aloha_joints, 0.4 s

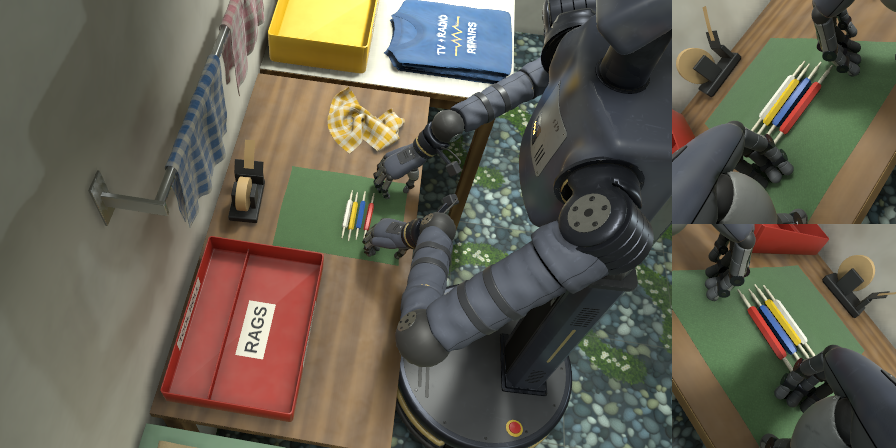R joints -22 36 -24 115 10 -43 18, 333 -197 795, 0 0 -100, 93 36 1, 35, tips 15 21 125, 21 72 126, 4 72 126, -12 72 122, -28 74 109. L joints 46 20 -110 103 0 -64 86, 343 -27 795, 0 0 -100, -88 48 0, 34, tips 15 -22 125, 21 -71 125, 4 -71 125, -13 -72 122, -28 -73 109. Torso joints 825. Base. Camera 427 765 2099, 3 -54 -84, -99 -10 3
[0.810, 0.357, -1.922, 1.804, -0.001, -1.122, 1.505, 0.36, 0.015, -0.022, 0.125, 0.021, -0.071, 0.125, 0.004, -0.071, 0.125, -0.013, -0.072, 0.122, -0.028, -0.073, 0.109, -0.378, 0.627, -0.420, 2.009, 0.170, -0.751, 0.317, 0.37, 0.015, 0.021, 0.125, 0.021, 0.072, 0.126, 0.004, 0.072, 0.126, -0.012, 0.072, 0.122, -0.028, 0.074, 0.109, 0.825, 0.000, 0.000, 0.000]

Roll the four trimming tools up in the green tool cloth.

[0.804, 0.352, -1.921, 1.787, -0.003, -1.111, 1.505, 0.34, 0.015, -0.024, 0.125, 0.021, -0.071, 0.125, 0.004, -0.071, 0.125, -0.013, -0.069, 0.122, -0.027, -0.070, 0.109, -0.371, 0.624, -0.424, 1.993, 0.172, -0.744, 0.314, 0.32, 0.016, 0.026, 0.124, 0.021, 0.068, 0.125, 0.005, 0.070, 0.125, -0.012, 0.067, 0.122, -0.028, 0.069, 0.109, 0.825, 0.000, 0.000, 0.000]
